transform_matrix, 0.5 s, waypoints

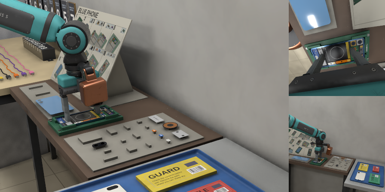R 456 -387 30, 0 0 -100, 96 -27 0, 82. Camera -235 -1386 504, 64 68 -34, 71 -70 -6
matrix: 0.267 0.964 0.002 0.456 0.964 -0.267 0.000 -0.387 0.000 0.002 -1.000 0.030; gripper: 0.082

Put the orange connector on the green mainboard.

matrix: 0.277 0.961 -0.005 0.459 0.961 -0.277 0.000 -0.397 -0.002 -0.004 -1.000 0.043
